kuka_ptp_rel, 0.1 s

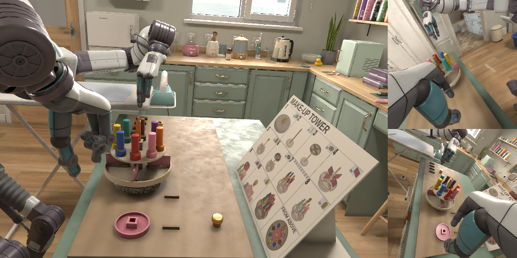R joints 132 72 -72 109 122 -81 -35, 619 -308 1062, 0 0 -100, 23 97 0, 19, tips 21 30 153, 22 86 155, 8 54 93. L joints 111 70 -52 127 119 -77 -15, 519 201 1016, -13 -7 -99, -26 97 -3, 18, tips 21 -31 153, 23 -85 155, 9 -54 93. Torso joints 281. Camera 907 -739 1343, -19 90 -39, 97 23 7

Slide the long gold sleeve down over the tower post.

R: GRIP(19.3)
L: PTP_REL {A1 -1.98, A2 2.22, A3 -0.18, A4 -1.47, A5 0.68, A6 0.27, A7 -3.44}
L: GRIP(18.1)
